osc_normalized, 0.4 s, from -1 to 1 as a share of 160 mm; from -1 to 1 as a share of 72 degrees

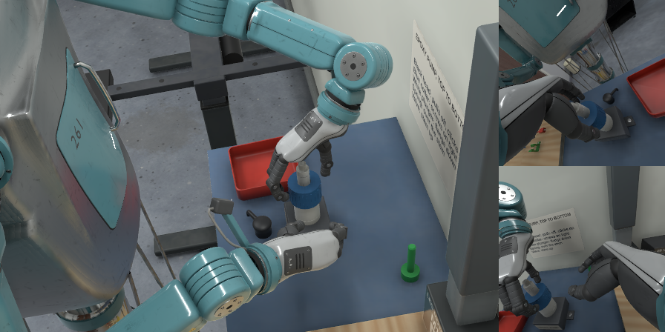R 409 -108 172, 22 79 -57, 97 -26 0, 20, tips 15 22 125, 16 71 125, 6 44 74. L 408 18 140, -1 0 -100, 94 34 -1, 66, tips 15 -6 125, 22 -87 125, 4 -87 125. Camera 337 -719 955, -1 70 -72, 98 -12 -13

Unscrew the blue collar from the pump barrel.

[0.000, 0.000, 0.000, 0.000, 0.000, 0.000, 0.57, 0.000, 0.000, 0.000, 0.000, 0.000, 0.000, 0.000, 0.000, 0.000, -0.001, -0.001, -0.059, 0.000, 0.000, 0.000, -0.38, 0.000, 0.000, 0.000, 0.000, 0.000, 0.000, 0.000, 0.000, 0.000]
